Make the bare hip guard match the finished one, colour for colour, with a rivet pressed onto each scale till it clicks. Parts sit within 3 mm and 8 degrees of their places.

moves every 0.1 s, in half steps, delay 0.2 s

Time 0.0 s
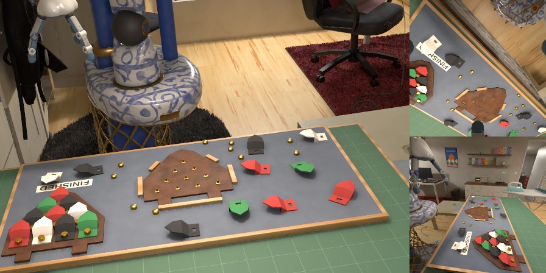C529 R410608557500600500592500538142t500418647i571541647m429541647e436538634

hold
B503503495
B511511484
B523521469
B533530456
B539535447
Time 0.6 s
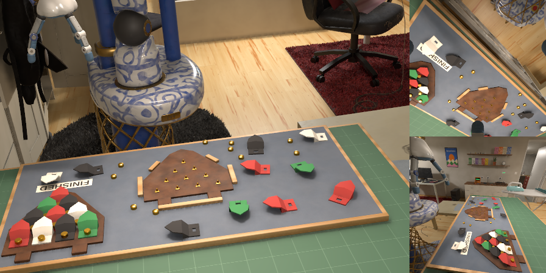C529 R411608556500600500594500534142t500418647i571541647m429541647e441538631

B541537443
B540535445
B535531452
B526524464
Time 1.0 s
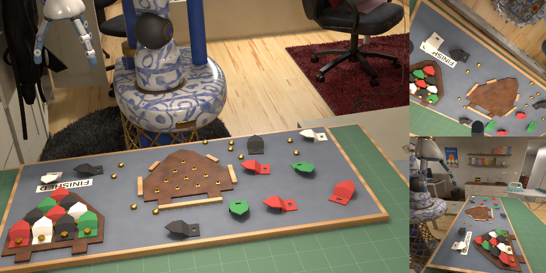C529 R417608550500600500598500519142t500418647i571541647m429541647e457538620

B515514479
hold
hold
hold
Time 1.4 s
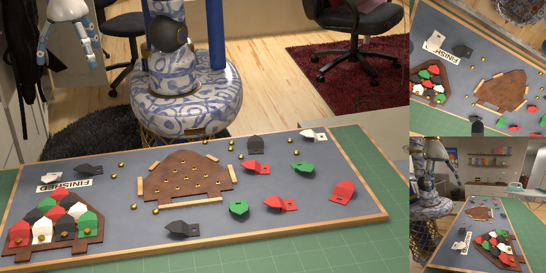C529 R418608547500600500599500512142t500418647i571541647m429541647e463538614

hold
hold
hold
hold
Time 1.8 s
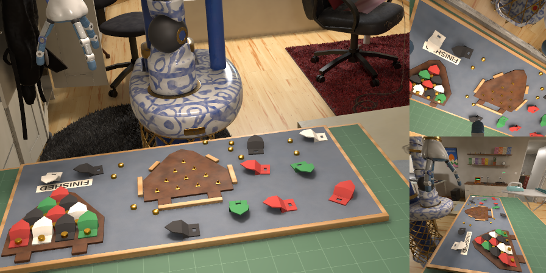C529 R418608547500600500599500512142t500418647i571541647m429541647e463538614

hold
R508504497500498500500t500505500i495497500m505497500
R519510494500496500500t500511500i491495500m509495500
R537518490499492498500t500511500i490494500m510494500
R552524484499490498500t500509499i491495499m509495499
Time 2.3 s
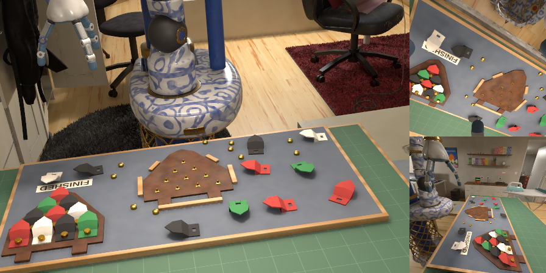C529 R420609546500600500599500513135t500424647i565538647m435538647e463538614

R569534480499486498500t500507500i491495500m509495500
R583542476499482498500t500505500i490495500m510495500
R590544473499480496500t500506500i490494500m510494500
R592546473499480496500t500507500i490494500m510494500
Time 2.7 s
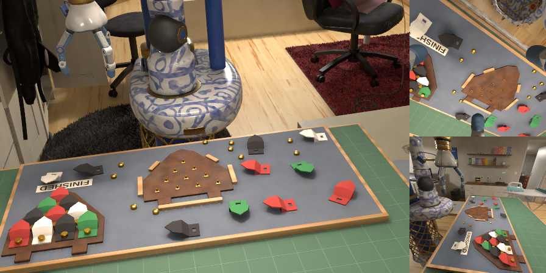C529 R434616542501600500597499523110t500435647i554531647m446531647e465537615

R594546472499480496500t500508500i490494500m510494500
R594546472499478496500t500508500i490494500m510494500
R594546472499480496500t500508500i490494500m510494500
R594548472499480496500t500508500i496497500m504497500
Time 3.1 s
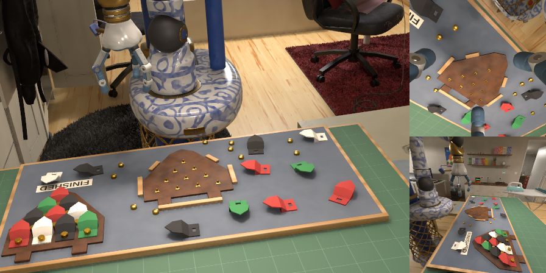C529 R453626537503600500593497538085t500444647i542524647m458524647e466538613

R594548472497480497500t500509500i496497500m504497500
R594548472496480495500t500511500i497498500m503498500
R592548473498480494500t500503500i494497499m506497499
R591548471499480496500t500514497i479488493m521488493
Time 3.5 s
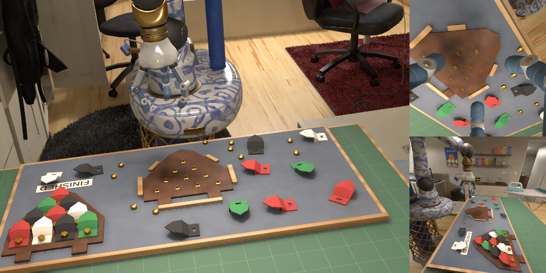C529 R473636531504600500586496551068t500455647i536520647m464520647e465539605

R593548470497480497500t500504500i500501500m501500500
R594548472496480495500i505503501m495503501
R592548473496480495500m490506503
R591548471497480497500
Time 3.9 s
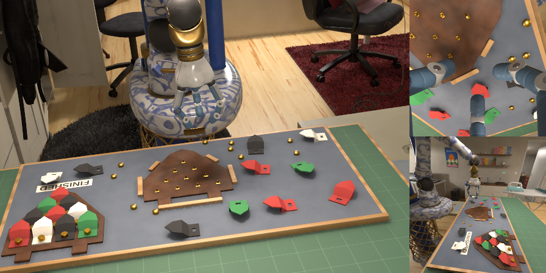C529 R493646525507600500577495563054t500462646i529517646m471517646e466542592

R591550471497480497500
R590550471496480495500
R578546475496484495500
R564538478495486498500
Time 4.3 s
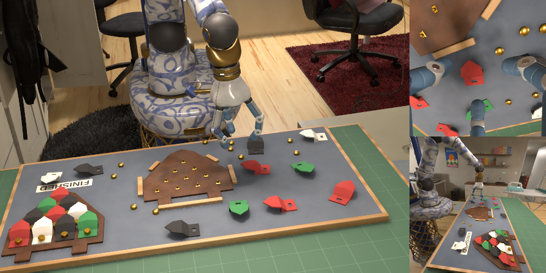C529 R510655520508600500569495573061t500461647i533519646m467519647e469547581

R545528484497490499500
R526520491497494499500
R511510496
hold
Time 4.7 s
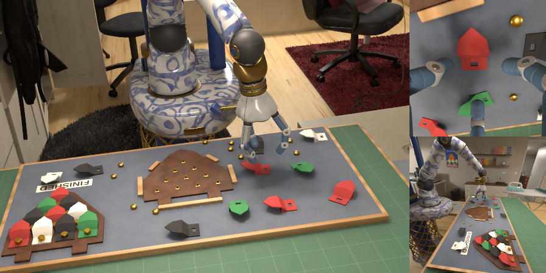C529 R523663517510600499561495579061t500461647i533519646m467519647e475554570

R499500498
hold
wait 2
R496504499
R491510499500498500500
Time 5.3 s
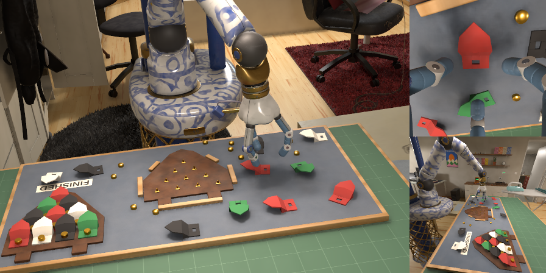C529 R523664516510599498561495579061t500461647i533519646m467519647e476554569

R489512498502496499500
R491512499502496499500
hold
R498502501
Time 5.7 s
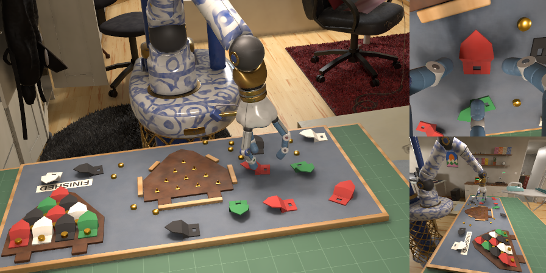C529 R521666516510599500559494580061t500461647i533519646m467519647e475555568

hold
hold
R501512497t500503500i498499500m503499500
R501524497t500505500i496498500m505497500
R500524500t500505500
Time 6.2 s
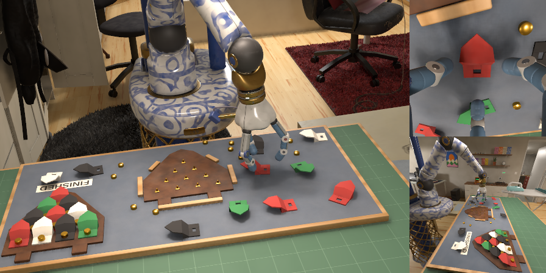C529 R521666516510599499559494580061t500461647i533519646m467519647e475556567

R501514502t500505500i496498500m504497500
Rt500501500i499499501m501500500
R500500500t500507498i492495498m509495497
Rt500515495i483490494m518490493
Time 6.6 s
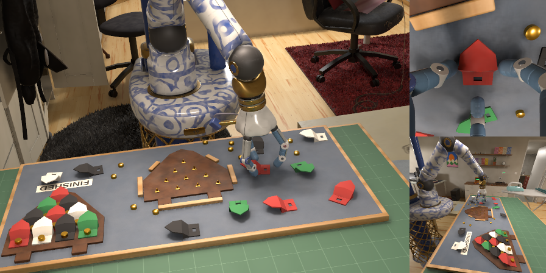C529 R521671516510599500559494580050t500468647i529517646m472516647e475557566

Rt500518494i479488491m521488491
R500498500t500511497i488489495m509495497
R500488500t500508498i495487497m499501502
R496476501t500505499i501487499m492505505
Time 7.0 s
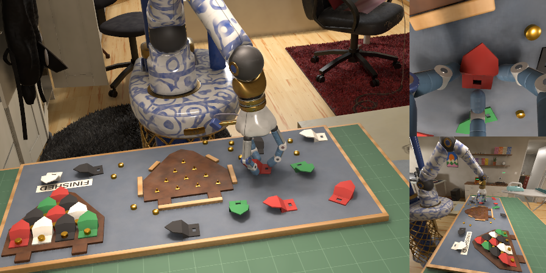C529 R521671516510599500559494580030t500472646i521520645m489506640e475557566

R485460505501510502500t500504499i502490500m491505504
R468452511501526504500t500504499i501493500m493504503
R439456519501552504500t500503499i499495499m494503502
R412470528503574503500t500502499i499496499
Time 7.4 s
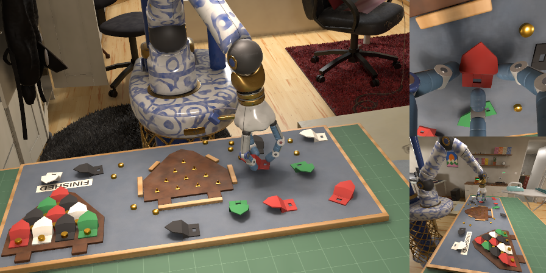C529 R519665517509600499563495577038t500470647i527516647m482510644e474553571

R395484532503586503500i498497499m497502501
R393492532503588503500i498498499m497501500
R391500535501588502500t500502499i498498499m498501500
R393508534501588502500t500501500
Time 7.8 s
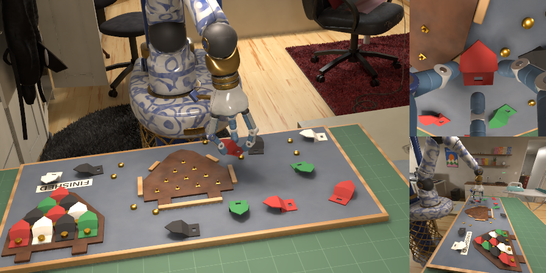C529 R500659522506600496594496534043t500470647i528516647m478513646e470545584

R405516531501578502500i499498499m499501500
R422524525501564502500
R450524515499542503500
R473522507498522501500
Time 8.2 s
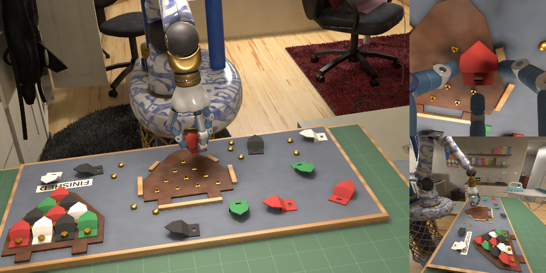C529 R480661529503600493597496475045t500469647i528517647m476514646e467542591

R491514503500508500500
hold
R500500500501500502500
R500498500
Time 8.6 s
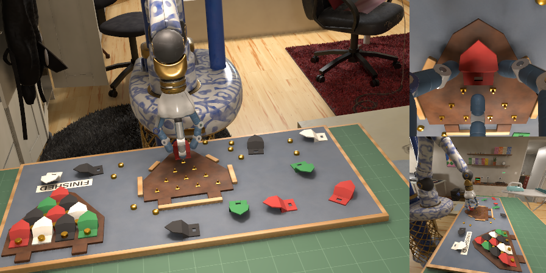C529 R474665530502600492592495460045t500469647i528517646m476514646e466543590

hold
hold
Ri499499500
R500502500497500499500
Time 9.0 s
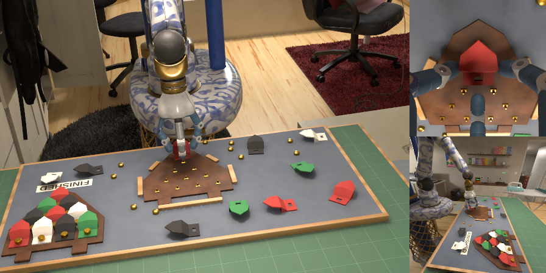C529 R474665530501600492592496461045t500469647i528517646m476514646e467543590

R500508500496500499500
R500512500496500499500
R500514500
R500514500497500499500
R500514500
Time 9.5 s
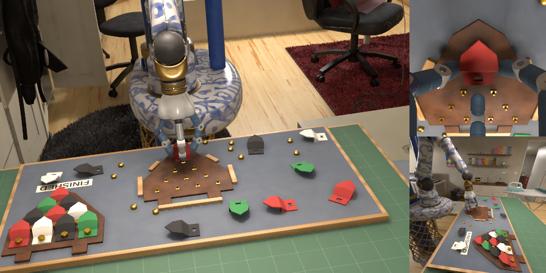C529 R474667530501599490592495461045t500469647i529517647m476514646e466543589

R500510500
R500504500
hold
hold
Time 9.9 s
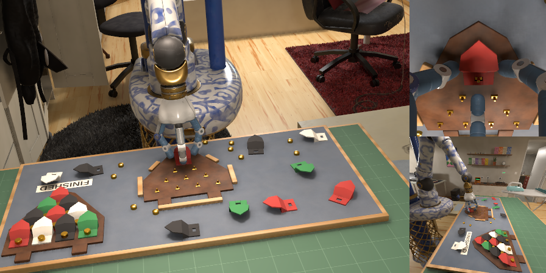C529 R474669530502599489592494461045t500469647i529517647m476514646e466544587

Rt500501500i499499500
Rt500501500i499500500
Rt500499500i501501500m499501500
Rt500498500i502501500m498501500
Rt500497500i503501500m497502500
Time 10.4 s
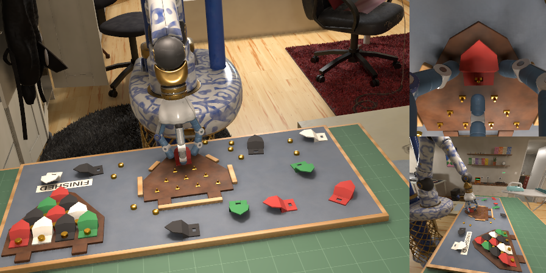C529 R474669530502599489592494461046t500469647i529518647m475514646e466544587

Rt500496500i503501500m496502500
Rt500493500i505502500m493504501
Rt500495500i503501500
hold
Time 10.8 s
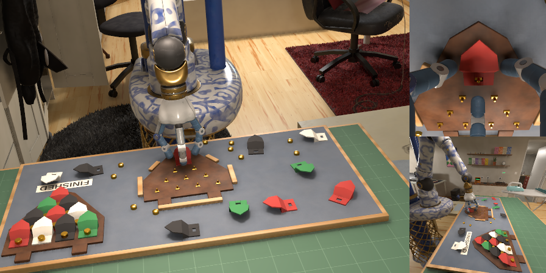C529 R474669530502599489592494461053t500465647i532519647m472516646e466544587

Rm498501500
R500498500
R500494500
R500490500
R500484500
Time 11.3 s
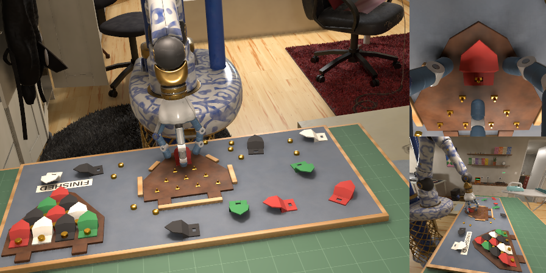C529 R474669530502599489592494461061t500461647i534520647m467519647e466543588

R502476493504500501500
R503468484511500502500
R504468480516498503500
R502476482515498501500
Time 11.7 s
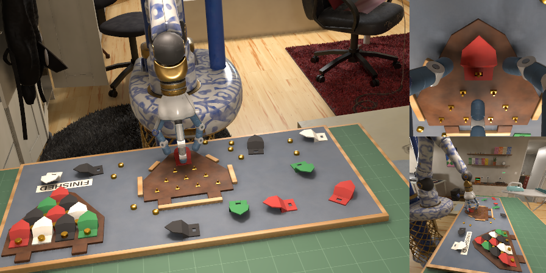C529 R475665529501600491592495460061t500461647i534520647m467519647e467543589

R502484489509500501500
R502494493504500501500
R501498497
hold
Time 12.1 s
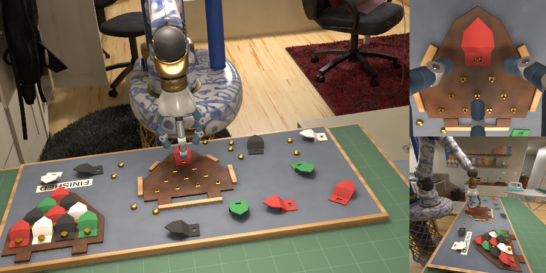C529 R475661526500600500592500461061t500461647i534520647m467519647e467544587

hold
Rt500498500i502501500m498501500
Rt500487503i511506503m489506503
Rt500475503i524514503m476514503
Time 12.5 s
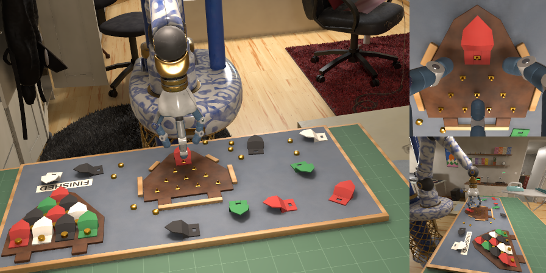C529 R475660526500600500592500461062t500461647i534520647m467519647e467544586

Rt500463500i531518500m468518500
Rt500473498i526515497m473515497
Rt500482496
Rt500492498
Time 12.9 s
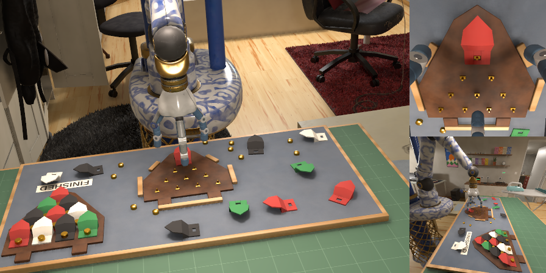C529 R475660526500600500592500461125t500429650i561535650m439535650e467544586

Rt500496498
Rt500500499
Rt500510500i496498500m504498500
R501500502t500514501i491495500m509495500
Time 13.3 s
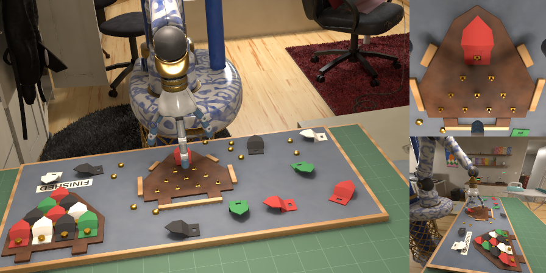C529 R475660526500600500592500461142t500417647i571541647m429540647e467544586

R501500504t500512500i491495499m510495499
R503500508t500508499i492495499m509495499
R505502509t500505499i491495499m509495499
R506502511t500504500i490494500m511494500
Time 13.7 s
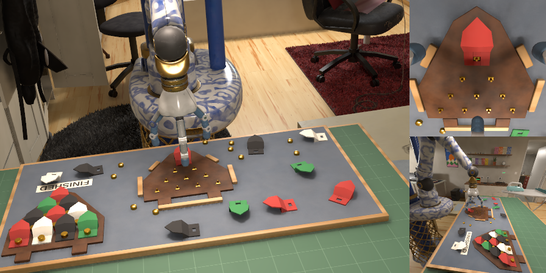C529 R475660527500600500592500461121t500433647i560535647m440534647e467544587

R506500513t500505500i490494500m511494500
R508500516t500506500i489494500m511493500
R511502520t500507500i490494500m511494500
R512504521t500508500i489494499m511494498
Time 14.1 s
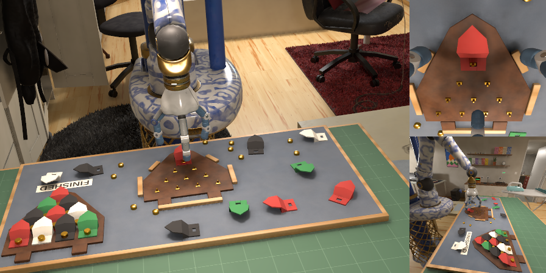C529 R477661530500600500592500461098t500439646i548528647m453527646e467543589

R513504525t500508500i489494495m511494493
R514504527t500509500i489494491m510494490
R514506529t500509500i489494488m511494489
R517508530t500511496i490494491m510494493
